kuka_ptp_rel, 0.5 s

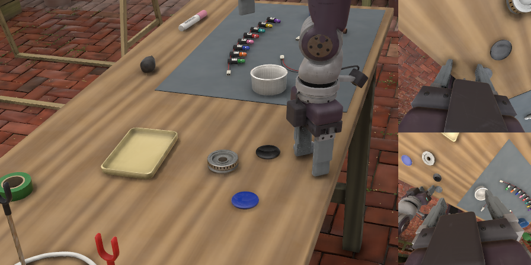R joints 9 16 34 97 0 33 -9, 421 -249 248, 0 0 -100, 0 -100 0, 94. L joints -34 65 18 88 -2 7 31, 389 -29 16, 4 -2 -100, -8 -100 2, 57. Torso joints 877. Camera 873 713 592, -30 -81 -50, -92 39 -7

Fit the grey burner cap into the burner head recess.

R: PTP_REL {A1 -0.02, A2 -0.14, A3 0.06, A4 0.15, A5 0.00, A6 -0.11, A7 0.01}
L: PTP_REL {A1 0.02, A2 -6.51, A3 0.31, A4 4.92, A5 2.25, A6 0.93, A7 -2.15}
L: GRIP(66.4)
